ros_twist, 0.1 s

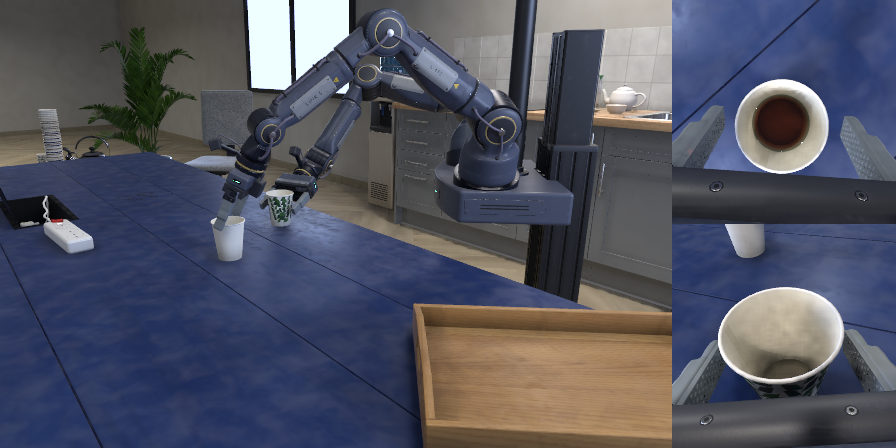R 602 124 801, 35 84 -42, 92 -38 0, 96. L 653 393 844, 43 -2 -90, -4 -100 0, 96. Camera 261 1496 1172, 13 -95 -29, -99 -13 -1

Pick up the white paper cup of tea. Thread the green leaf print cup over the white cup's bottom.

right_twist: {linear: {x: 0.003, y: -0.001, z: 0.000}, angular: {x: 0.00, y: 0.00, z: 0.00}}
right_gripper: {position: 0.096}
left_twist: {linear: {x: 0.001, y: -0.001, z: 0.004}, angular: {x: 0.00, y: 0.00, z: 0.00}}
left_gripper: {position: 0.096}
